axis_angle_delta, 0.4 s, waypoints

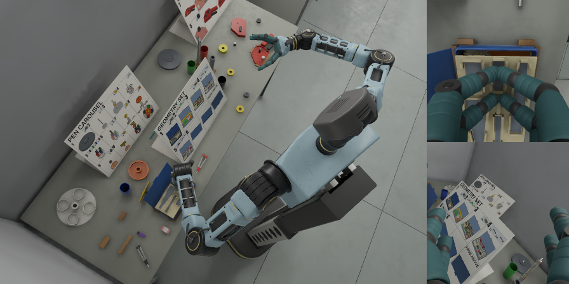R 520 -198 393, 35 93 -8, 86 -29 41, 112, tips 19 -66 131, 19 66 131, -19 66 131, -19 -66 131. L 321 338 52, 0 1 -100, -92 -38 0, 0, tips 18 5 129, 19 -5 130, -19 -6 130, -19 9 130. Base. Camera 50 549 1560, 22 -28 -93, -62 -78 9

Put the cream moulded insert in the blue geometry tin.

right position: 0.0 0.0 0.0; rotation: 0.69 0.72 0.06 0.1
left position: 0.1 -0.1 -0.7; thumb: 0.0 -2.0 -1.2; index: 0.0 3.1 -2.3; middle: 0.0 3.2 -2.3; ring: 0.0 -3.3 -2.2
base: 0.0 0.0 0.0
